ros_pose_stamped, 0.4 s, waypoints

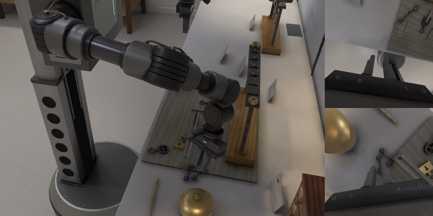R 545 -300 799, -16 -21 -97, -81 59 0, 17. L 375 329 982, 0 0 -100, -1 -100 0, 24. Base. Camera 578 -1038 1647, -17 75 -64, 97 23 1
right_pose: {position: {x: 0.5454, y: -0.2996, z: 0.7991}, orientation: {x: 0.449, y: -0.884, z: 0.058, w: 0.118}}
right_gripper: {position: 0.0172}
left_pose: {position: {x: 0.3748, y: 0.3292, z: 0.9816}, orientation: {x: 1.000, y: -0.004, z: 0.001, w: 0.000}}
left_gripper: {position: 0.0241}
base: {forward: 0.0000, left: 0.0000, turn_left: 0.000}

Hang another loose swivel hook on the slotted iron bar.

right_pose: {position: {x: 0.5391, y: -0.3075, z: 0.7640}, orientation: {x: 0.452, y: -0.882, z: 0.059, w: 0.118}}
left_pose: {position: {x: 0.3748, y: 0.3294, z: 0.9817}, orientation: {x: 1.000, y: -0.004, z: 0.001, w: 0.000}}
base: {forward: 0.0001, left: 0.0000, turn_left: 0.000}
